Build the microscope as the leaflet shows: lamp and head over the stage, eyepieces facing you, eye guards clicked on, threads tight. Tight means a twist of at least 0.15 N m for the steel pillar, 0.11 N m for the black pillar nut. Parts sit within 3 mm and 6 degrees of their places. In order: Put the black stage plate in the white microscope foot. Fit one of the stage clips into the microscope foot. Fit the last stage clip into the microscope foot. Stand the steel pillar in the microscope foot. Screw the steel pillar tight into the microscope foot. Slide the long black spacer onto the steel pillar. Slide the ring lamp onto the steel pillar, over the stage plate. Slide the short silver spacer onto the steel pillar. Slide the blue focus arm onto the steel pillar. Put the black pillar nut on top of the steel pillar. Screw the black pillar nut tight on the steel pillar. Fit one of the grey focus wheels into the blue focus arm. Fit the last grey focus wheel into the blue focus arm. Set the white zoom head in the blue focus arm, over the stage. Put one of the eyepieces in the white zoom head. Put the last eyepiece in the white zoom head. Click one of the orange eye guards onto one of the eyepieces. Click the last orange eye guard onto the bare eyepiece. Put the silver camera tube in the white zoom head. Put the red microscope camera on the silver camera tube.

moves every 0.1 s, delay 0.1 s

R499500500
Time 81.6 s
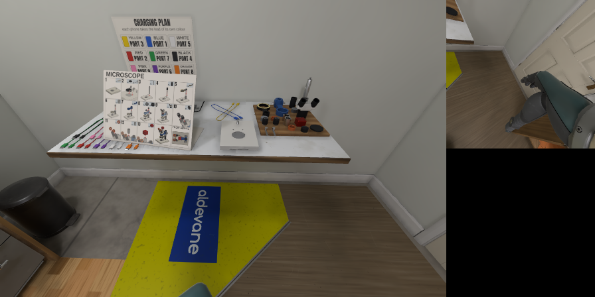C538 R615549272499600500584501555096t515488623i521606624m504606625r487607622l472604602e610532183 E556537

hold
Ri501500500r500489501l500498501
Ri502500500m501500500r500458494l502476507
Ri502500500m502500500r502437467l506446496
Rm502500500r503451448l507440468
Rl505463455
Rl501490466
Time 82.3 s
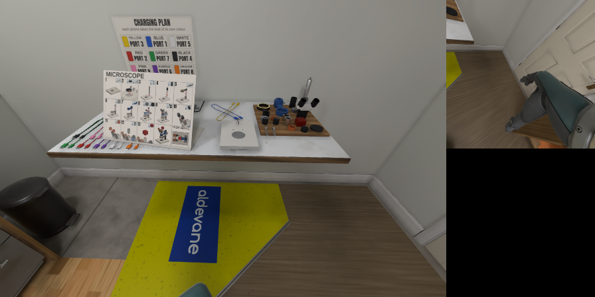C538 R615549272499600500584501555096t515488623i523605624m506606625r489542589l477548596e610532183 E556537

R498501501
Ri500498501r500501495l500501494
R500505496t500506501i500492501m500494500
R502512489t500511501m500488500
R505523479500498500500t500508501m500489500
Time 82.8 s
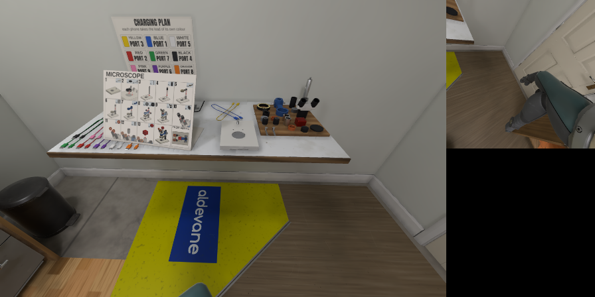C538 R615549271499600500584501555096t515489623i523602625m506605625r490540567l478539560e610533183 E556537

R508534470500497500500t500506500i501496500m500495500
R511541462500496500500t500507501m500498500
R512544459500495500500t501519501i500490501m500492500r500500497l501501498
R512545457500495500500t500504500i500498500m500497500r500500499l500501500
R512546457500495499500t500494499i500502500m500502500r500500501
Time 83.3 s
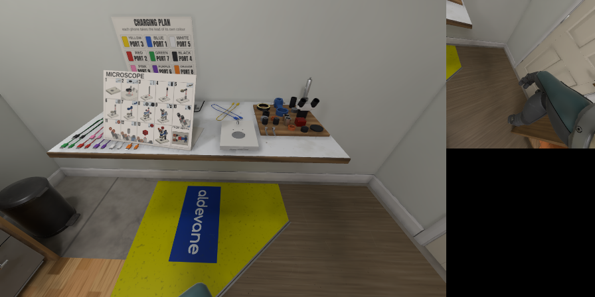C538 R621570252499600500580501561066t516509625i524590626m506590625r490540565l479539559e604549156 E556537

R512547458500495500500i500504499l500500501
R512548458500495500500
R512548459500495500500
R511548460500494500500
R510545465500495499500
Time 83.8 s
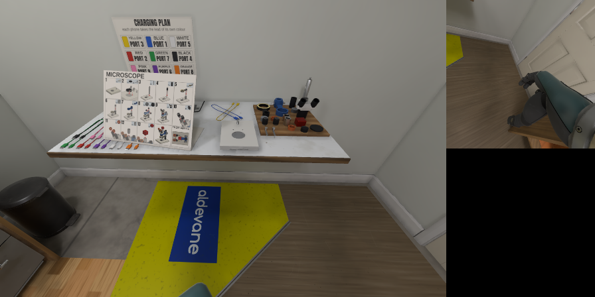C538 R627593232499600500574500567079t515500624i524594625m506594625r490540566l479539560e590558136 E556537

R508541471500496499500
R505533481500497500500
R503523489
R501513496
R500505499
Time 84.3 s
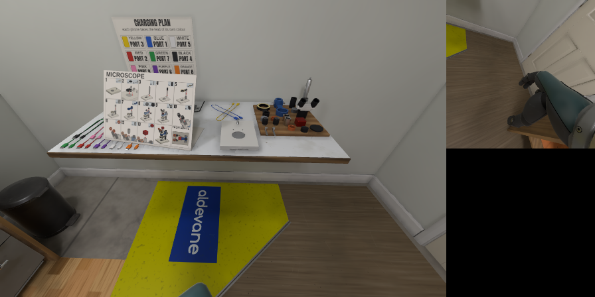C538 R631613218500600500569500572079t515500624i524594625m506594625r490540566l479539560e579559126 E556537

hold
hold
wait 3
R498501502
hold
hold
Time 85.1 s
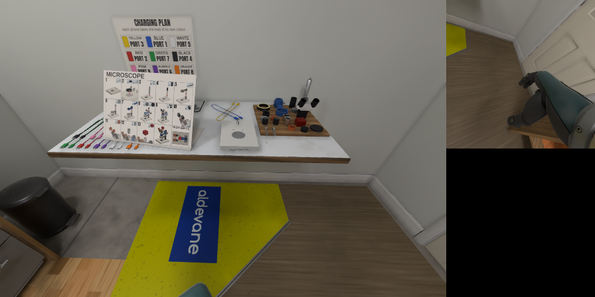C538 R631614218500600500569500572079t515500624i524594625m506594625r490540566l479539560e579559126 E556537

hold
R499499500
R499495500e499496500
R499490500e500490500
R499485501e500484500
R499481501e500481500
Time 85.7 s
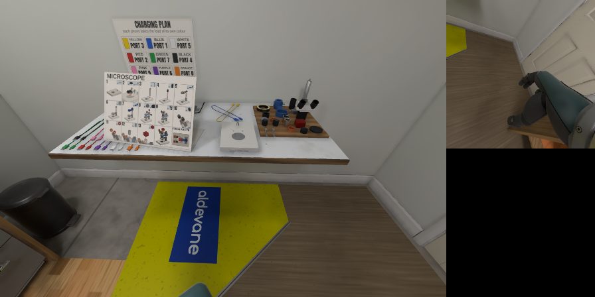C538 R631613218500600500569500572079t515500624i524594625m506594625r490540566l479539560e579560126 E556538

R500477501e500480500
R500477500e499480500
R499478500e499481499
R499481500e499482499
R499483501e500482500
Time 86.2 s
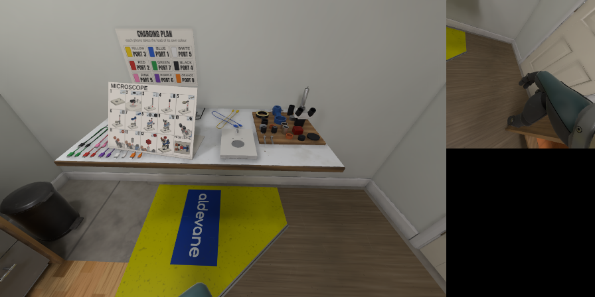C538 R631611218500600500569500572079t515500624i524594625m506594625r490540566l479539560e578559126 E556537

R499484501e500482500
R499483501e500482500
R499483500e500482500
R499482500e499482500
R499484500e500482500
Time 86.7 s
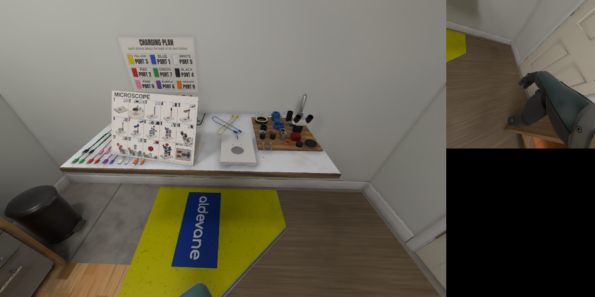C538 R631612218500600500569500572079t515500624i524594625m506594625r490540566l479539560e578559126 E556537

R499483501e500482500
R499483501e500482500
R500482501e500482500
R499482500e500482500
R499483500e499482500
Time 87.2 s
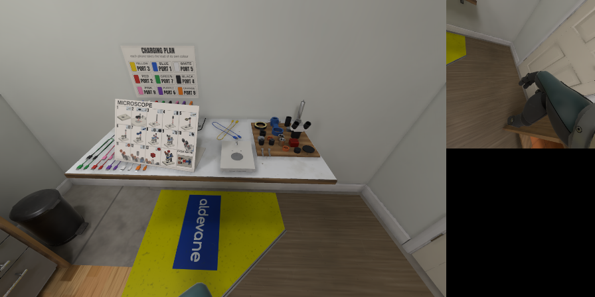C538 R631612218500600500569500572079t515500624i524594625m506594625r490540566l479539560e579559126 E556537

R499483500e499482500
R499482501e500482500
R499483501e500482500
R499483501e500482500
R499483500e499482500
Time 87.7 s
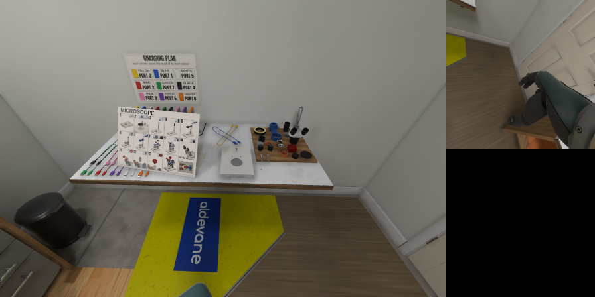C538 R631612218500600500569500572079t515500624i524594625m506594625r490540566l479539560e579560126 E556537

R499482500e499482500
R499482501e500482500
R499483501e500482500
R499486501e500482500
R499490500e500482500
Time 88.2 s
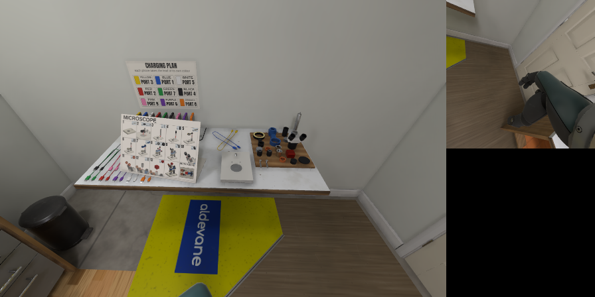C538 R631612218500600500569500572079t515500624i524594625m506594625r490540566l479539560e579559126 E556537

R499494500e500488500
hold
hold
hold
B503500504
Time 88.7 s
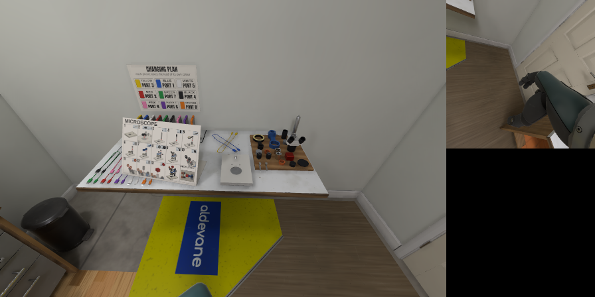C538 R631614218500600500569500572079t515500624i524594625m506594625r490540566l479539560e579559126 E556537

B509499512
B516498522
B522498532
B529497540
B535497548
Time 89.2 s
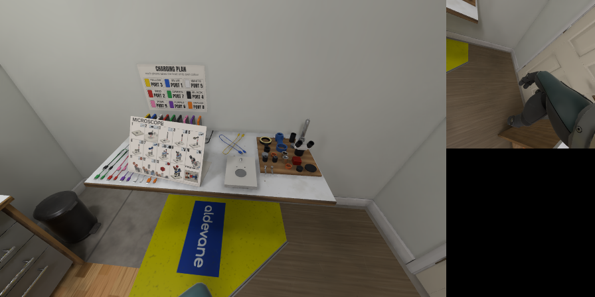C538 R631614218500600500569500572079t515500624i524594625m506594625r490540566l479539560e576559125 E556537

B540497556
B544497563
B548497568
B551497572
B554497576
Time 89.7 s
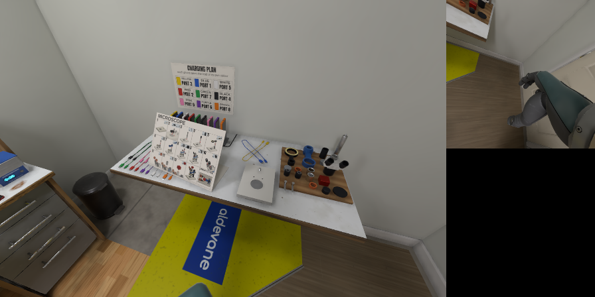C538 R631614218500600500569500572079t515500624i524594625m506594625r490540566l479539560e579559127 E556537

B556497579
B557497581
B558497581
B557497580
B556497578
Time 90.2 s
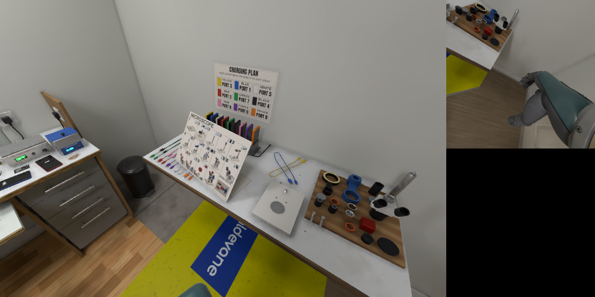C538 R631614218500600500569500572079t515500624i524594625m506594625r490540566l479539560e578559126 E556537

B554497576
B551497572
B547497567
B543498560
B539498553
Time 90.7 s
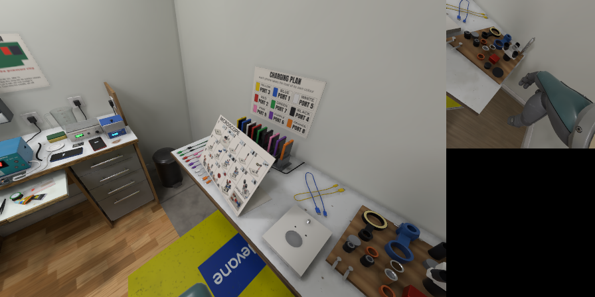C537 R630614219500600501569500572079t515500624i524594625m506594625r490540566l479539560e574559126 E556537

B533498547
B527498539
B520498529
B513498519
B506498510
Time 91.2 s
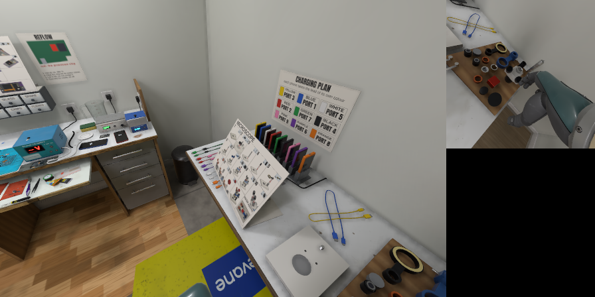C537 R630614220500600500569500572079t515500624i524594625m506594625r490540566l479539560e579559128 E556537

hold
hold
hold
hold
hold
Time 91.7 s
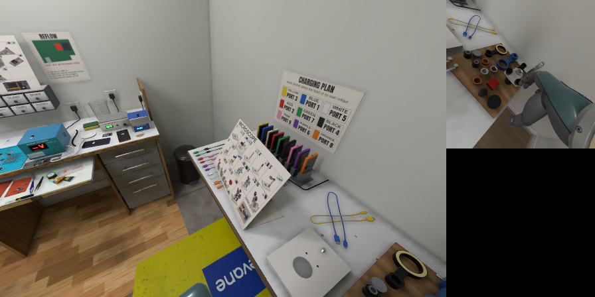C537 R630614219500600500569500572079t515500624i524594625m506594625r490540566l479539560e579559129 E556537

E493502
E471508
E440517
E406526
E378533
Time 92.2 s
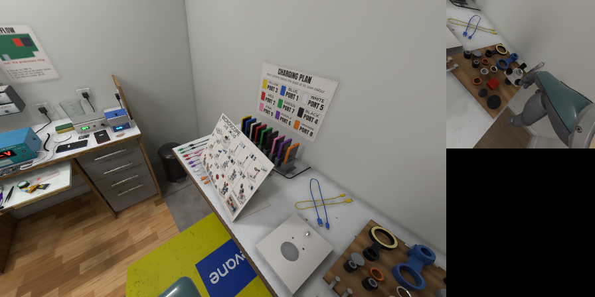C541 R630612246500600500553500585079t515500624i524594625m506594625r490540566l479539560e598558147 E544541

E361538
E357539
E366537
E388531
E420522
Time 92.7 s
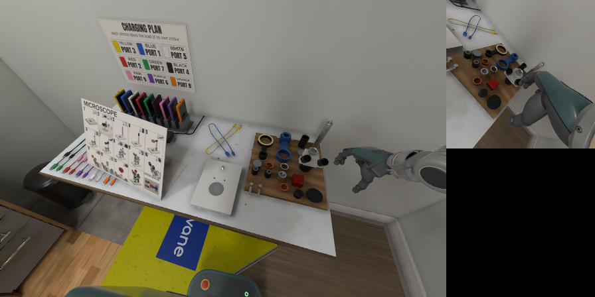C552 R587608327500600500483500599079t515500624i524594625m506594625r490540566l479539560e630554231 E503552

R499501501
hold
hold
hold
hold
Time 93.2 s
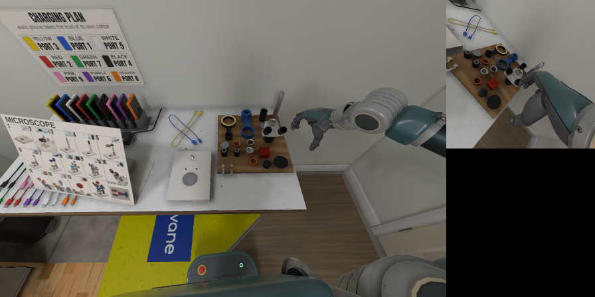C555 R572608339500600500468500595079t515500624i524594625m506594625r490540566l479539560e628553251 E494555

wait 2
R498491501
R496483502
R492485504500499500500
R488497505500498500500
R488521505499498500500
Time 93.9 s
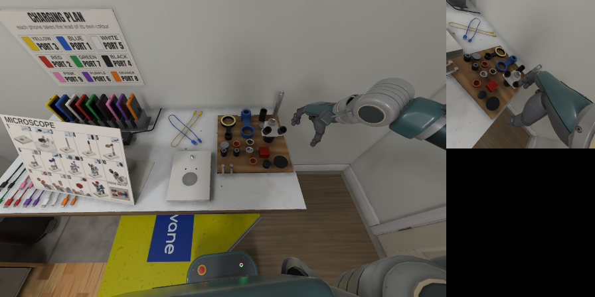C555 R570602339500600500468500595079t515500624i524594625m506594625r490540566l479539560e628553252 E494555

R490544504499498500500
R493557504
R494561502500499500500
R496556501
R498548501
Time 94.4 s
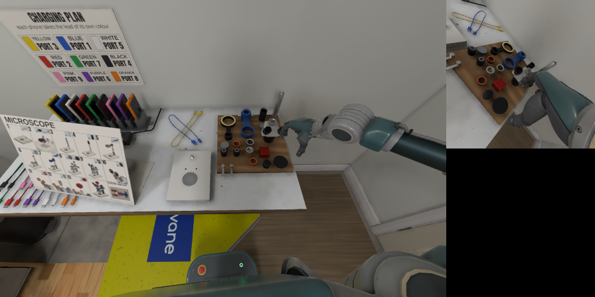C555 R566627341500600499465501594079t515500624i524594625m506594625r490540566l479539560e626558260 E494555

R498535500
R498522500
R498511500
hold
R499501501
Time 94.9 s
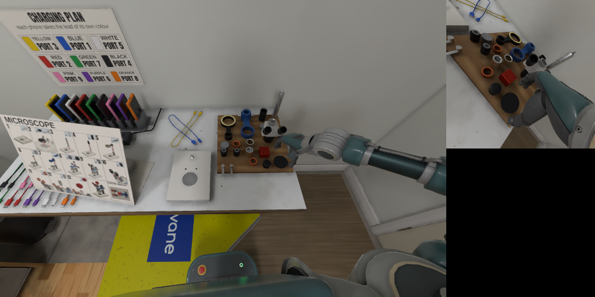C555 R566640341499600499465501594079t515500624i524594625m506594625r490540566l479539560e625561263 E494555

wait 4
R499502502
hold
hold
hold
R499508501t500506500i500494500m500495500
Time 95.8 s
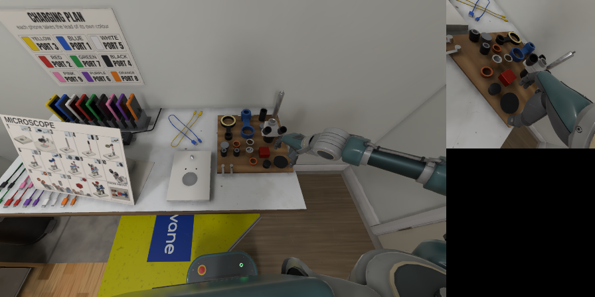C555 R566640341500600499465500594079t515500624i524594625m506594625r490540566l479539560e625561263 E494555

R499516501
R499521501t500506500i500494500m500495500
R499522501t500505500i500494500m500495500
R499520500t500505500i500494500m500495500
R499516500t500505500i500494500m500495500e498502504
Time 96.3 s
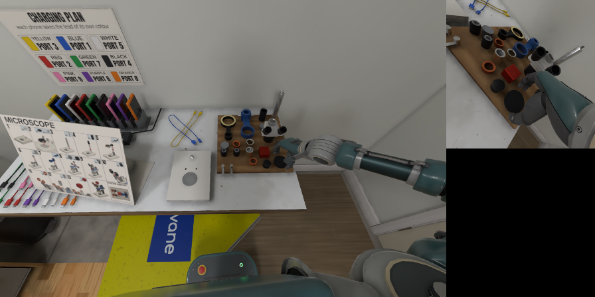C555 R566650341499600499465501594061t515509624i524584625m506586625r490540566l479539560e624564266 E494555

R499509500t500505500i500495500m500495500e500498501
Rt500504500i500495500m500495500
Rt500499500i500500501m500495500
Rt500502500i500499500m500499500
Rt500508500i500497500m500498500r500500498l500500499
Rt500513499i499495499m500497499r500500497l500500497
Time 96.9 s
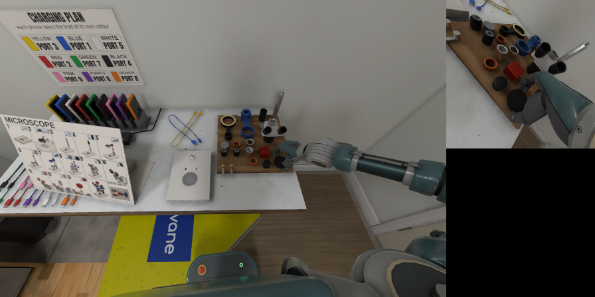C555 R566651341499600499465500594055t515511624i524580625m506581626r490540566l479539559e624564267 E494555

Rt500513499i499495500m500495499r500500497l501500497
Rt501513499i499493500m500494499r500500497
Ri500493499r500500497l501501498
Rr500500497l500500498
R499500501r500500497l500500498
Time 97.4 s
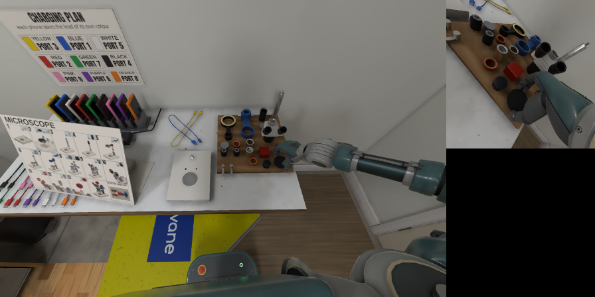C555 R566651341499600499465500594053t515512624i524579625m506581625r490540561l479540555e624564267 E494555

R498492501r500500497l500500498
R496482501
R487469499r500501498l500501498
R474460497500498500500
R457463494499497500500
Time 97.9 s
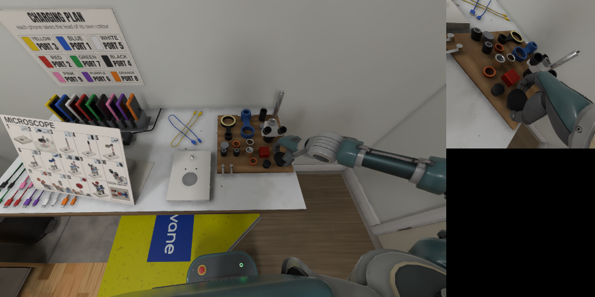C555 R561638341499600500464500593049t515514624i524578625m506579625r491541558l479541552e625561266 E494555

R445473492499497500500t500512499i499493500m500493499r499501499l500501499
R437484492500496499500t500507499i500494500m500494499l500501499e485508534
R437492492500496500500t499497501i500500501m500499501r500499509l500498508
R459498495t499500501i500497501m500497501
R486501498t499501501i500497501m500497501
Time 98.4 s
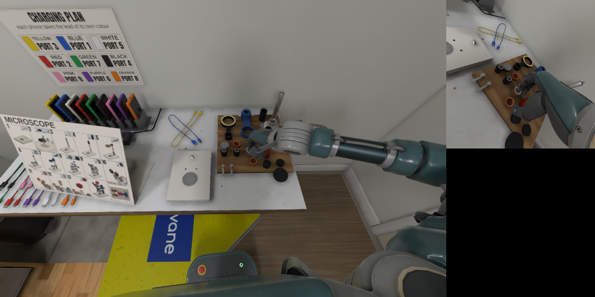C555 R533629337499600499458500591032t515525624i524571625m506572625r490540562l478540556e618565280 E494555

Rt500504500i500494500m500495500
Rt500504500i500493500m500495500
Rt500504500i500493500m500495500
Rt500504500i500494500m500495500
Rt500504500i500493499m500495500
